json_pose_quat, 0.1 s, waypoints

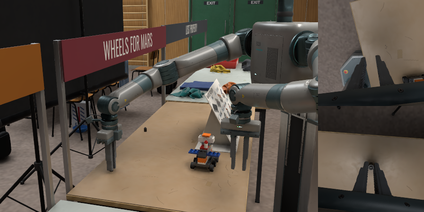R 781 -90 20, 0 0 -100, -64 -77 0, 14. L 393 240 102, -1 0 -100, 77 -64 0, 26. Base. Camera 1033 1216 623, -32 -91 -26, -94 34 -1
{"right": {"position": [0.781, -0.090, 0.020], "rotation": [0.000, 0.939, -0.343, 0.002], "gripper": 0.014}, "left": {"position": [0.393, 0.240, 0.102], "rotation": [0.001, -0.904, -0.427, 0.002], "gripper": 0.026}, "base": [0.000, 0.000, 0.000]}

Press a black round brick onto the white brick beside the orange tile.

{"right": {"position": [0.780, -0.089, 0.021], "rotation": [0.000, 0.938, -0.346, 0.000], "gripper": 0.000}, "left": {"rotation": [0.000, -0.904, -0.428, -0.001]}}
